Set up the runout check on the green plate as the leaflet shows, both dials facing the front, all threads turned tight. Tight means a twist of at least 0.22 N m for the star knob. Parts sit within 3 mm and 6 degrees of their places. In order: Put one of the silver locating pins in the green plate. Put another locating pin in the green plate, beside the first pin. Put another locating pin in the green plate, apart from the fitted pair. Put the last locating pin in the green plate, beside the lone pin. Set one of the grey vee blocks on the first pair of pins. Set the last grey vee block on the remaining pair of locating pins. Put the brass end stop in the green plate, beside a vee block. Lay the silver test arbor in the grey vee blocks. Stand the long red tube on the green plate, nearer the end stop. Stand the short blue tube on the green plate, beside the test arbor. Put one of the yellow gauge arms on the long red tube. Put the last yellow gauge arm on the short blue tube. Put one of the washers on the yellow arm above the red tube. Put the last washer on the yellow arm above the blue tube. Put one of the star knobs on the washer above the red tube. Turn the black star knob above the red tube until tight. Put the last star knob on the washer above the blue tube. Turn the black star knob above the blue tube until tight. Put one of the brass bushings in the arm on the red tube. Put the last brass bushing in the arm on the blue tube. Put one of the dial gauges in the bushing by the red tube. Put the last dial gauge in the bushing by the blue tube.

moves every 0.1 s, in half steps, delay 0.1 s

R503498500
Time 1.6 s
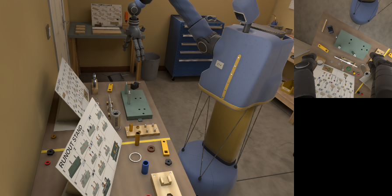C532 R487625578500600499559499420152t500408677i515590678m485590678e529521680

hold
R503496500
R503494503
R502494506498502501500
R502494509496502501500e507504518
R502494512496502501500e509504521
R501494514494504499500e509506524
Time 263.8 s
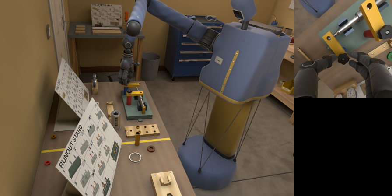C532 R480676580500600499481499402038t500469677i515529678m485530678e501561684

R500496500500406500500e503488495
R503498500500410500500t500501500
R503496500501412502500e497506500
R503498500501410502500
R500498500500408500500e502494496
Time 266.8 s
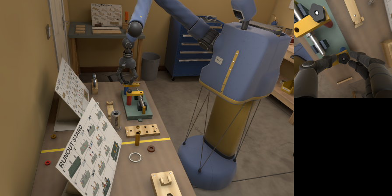C532 R480676580500600500405500530028t500474676i515524678m485525678e511538673

Rt500512496i500492497m500491497
Rt500522491i500484494m500483494
Rt500522491i500484495m500482494
Rt500520492
R502496499500518500500e486526514
R503496497500558500500e460578537
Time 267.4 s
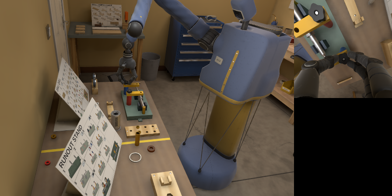C532 R480676580500600500405500532022t500477675i515521677m485522677e510540674

R502496499500588500500e451604547
R500496500500598500500t500521491i500483494m500481493
R502496499500598500500t500526489i500481493m500478492
R503496497500598500500t500529486i500479492m500477491
R503496497498600501500
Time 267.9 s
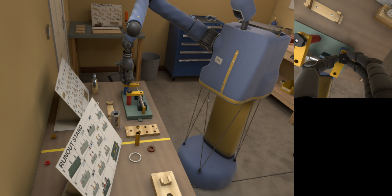C532 R479676579500600500459500591021t500478675i515521677m485522677e503556681

R503496500500600503500e492520506
R503496500500600500500
R504496499500596500500e493518503
R504496499500592500500e498504501
R504496499500592500500e500500500
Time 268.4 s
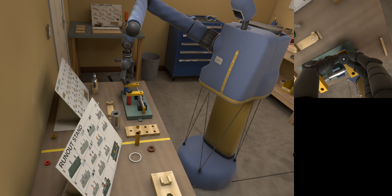C532 R479677580500600500547500588021t500478675i515521677m485522677e501559682

R504494499498594501500
R506494501498594501500
R506496501500594500500e494516502
R506496498500594500500
R506494498501594502500
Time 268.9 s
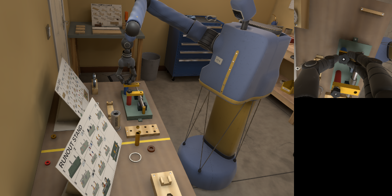C532 R479677580500600500598500520021t500478675i515521677m485522677e500562683

R506494498498594501500e495516504
R507496497498594501500
R507494497498596501500
R505494496500596500500e496512501
R505494496500594500500
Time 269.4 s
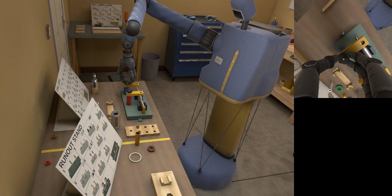C532 R479677581500600499577499436021t500477675i515520677m485522677e499566685

R506494495501594502500
R505494496500596503500e494516499
R505494496498596501500
R505494496500578500500
R503494495500540500500
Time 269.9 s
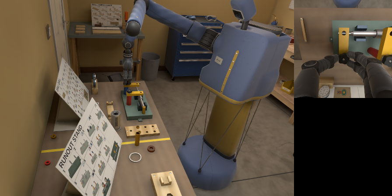C532 R480677581500600500496500400021t500477675i515520677m485522678e498570685

R503494495500512500500
hold
hold
Rt500517494i500489496m500487496
Rt500502500i500499500m500499500
Rt500499500i500501500m500501500
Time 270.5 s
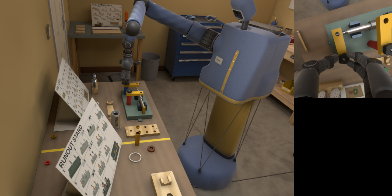C532 R480676581500600500491500400024t500475676i515520677m485523678e498570685

Rt500498500i500503500m500502500
Rt500498499i500504500m500503500
Rt500497499i500506500m500505500
Rt500496500i500506501
Rt500496501m500503500
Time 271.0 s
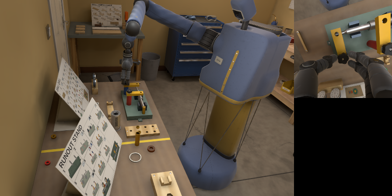C532 R480676580500600500491500400034t500471676i515526677m485528678e498570685

R503488500t500499501i500503501e506486501
R503470500m500501500e514462499
R503460500e516456497
R503464500e514462499
R502476499e509476498
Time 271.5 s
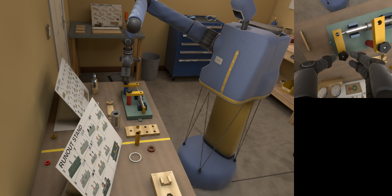C532 R480670580500600499491499400037t500469677i515529678m485529678e501561685

R502488499e503492497
hold
hold
hold
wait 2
R504496502
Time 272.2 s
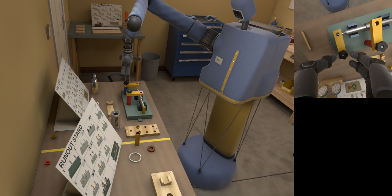C532 R480669580500600500491500400037t500469677i515529678m485529678e502559684

hold
hold
hold
Rt500497501i500503501m500503501
Rt500484505i500516504m500516504
Rt500462505i500537504m500531504
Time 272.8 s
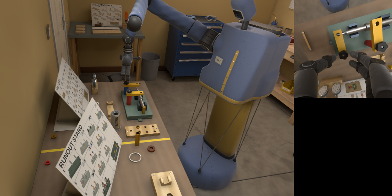C532 R480669581500600500491500400047t500464679i515534680m485534680e502559685

Rt500448500i500546501m500549501
Rt500456495i500540496m500545496
Rt500476495i500527495
Rt500491496m500512496
hold
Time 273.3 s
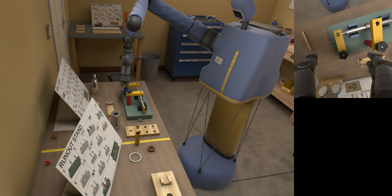C532 R480669581500600500491500400152t500409677i515589679m485589678e502559685

hold
R507470484500498500500t500507500i500493500m500493500e506478485
R513446462500492500500t500513500i500489500m500488500e517444463
R521450427501484502500t500512500i500490499m500489500e512442432
R530470397501476502500t500509499i500490499m500489499e500462405
